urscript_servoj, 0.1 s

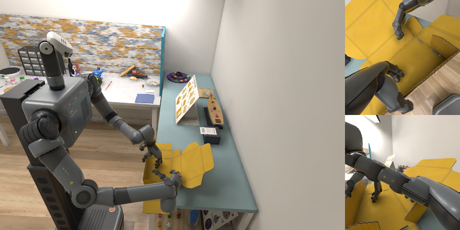R joints 31 25 -23 65 102 -67 -41, 574 -56 913, -34 63 -70, 64 70 32, 66, tips 123 1 31, 27 84 125, 6 82 124, -15 79 119. L joints 13 18 -41 107 12 -94 46, 457 63 896, -38 0 -92, -92 2 38, 65, tips 17 -8 124, 28 -92 125, 6 -87 125, -16 -86 121. Torso joints 774. Base. Camera 576 -792 1838, -1 83 -56, 100 5 7
servoj([0.5454, 0.4300, -0.4003, 1.1278, 1.7827, -1.1648, -0.7133]) # right
rq_move(80) # right
set_thumb([0.123, 0.001, 0.031]) # right
set_index([0.027, 0.084, 0.125]) # right
set_middle([0.006, 0.082, 0.124]) # right
set_ring([-0.015, 0.079, 0.119]) # right
servoj([0.2306, 0.3069, -0.7167, 1.8696, 0.2100, -1.6371, 0.8092]) # left
rq_move(82) # left
set_thumb([0.017, -0.008, 0.124]) # left
set_index([0.028, -0.092, 0.125]) # left
set_middle([0.006, -0.087, 0.125]) # left
set_ring([-0.016, -0.086, 0.121]) # left
set_torso([0.774])
set_base([0.000, 0.000, 0.0000])

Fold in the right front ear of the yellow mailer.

servoj([0.5480, 0.4251, -0.3990, 1.1148, 1.7854, -1.1678, -0.7196]) # right
rq_move(79) # right
set_thumb([0.123, 0.000, 0.032]) # right
set_middle([0.006, 0.083, 0.124]) # right
set_ring([-0.015, 0.083, 0.121]) # right
servoj([0.2386, 0.2981, -0.7116, 1.8397, 0.2323, -1.6419, 0.8020]) # left
set_index([0.028, -0.094, 0.125]) # left
set_ring([-0.016, -0.085, 0.121]) # left
set_base([0.000, 0.000, 0.0004])
